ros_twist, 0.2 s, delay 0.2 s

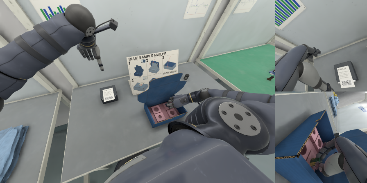R 263 -418 852, 53 4 -85, 15 98 14, 11, tips 15 33 124, 23 56 124, 6 63 126, -10 42 59, -22 41 54. L 565 -101 1149, 0 0 -100, -100 0 0, 96, tips 15 12 123, 21 -106 124, 4 -106 125, -13 -107 122, -28 -104 102. Base. Camera 113 -41 1422, 52 -35 -78, -56 -83 0

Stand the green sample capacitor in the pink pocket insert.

right_twist: {linear: {x: 0.001, y: 0.002, z: 0.009}, angular: {x: 0.00, y: 0.00, z: 0.00}}
right_gripper: {position: 0.008}
right_thumb: {thumb_x: -0.005, thumb_y: -0.049, thumb_z: 0.012}
right_index: {index_x: 0.004, index_y: 0.011, index_z: 0.003}
right_middle: {middle_x: 0.000, middle_y: 0.039, middle_z: 0.012}
right_ring: {ring_x: 0.000, ring_y: -0.005, ring_z: 0.009}
right_little: {little_x: -0.001, little_y: -0.006, little_z: 0.005}
left_twist: {linear: {x: 0.000, y: 0.000, z: 0.000}, angular: {x: 0.00, y: 0.00, z: 0.00}}
left_gripper: {position: 0.096}
left_thumb: {thumb_x: 0.000, thumb_y: 0.000, thumb_z: 0.000}
left_index: {index_x: 0.000, index_y: 0.000, index_z: 0.000}
left_middle: {middle_x: 0.000, middle_y: 0.000, middle_z: 0.000}
left_ring: {ring_x: 0.000, ring_y: 0.000, ring_z: 0.000}
left_little: {little_x: 0.000, little_y: 0.000, little_z: 0.000}
cmd_vel: {linear: {x: 0.000, y: 0.000}, angular: {z: 0.00}}
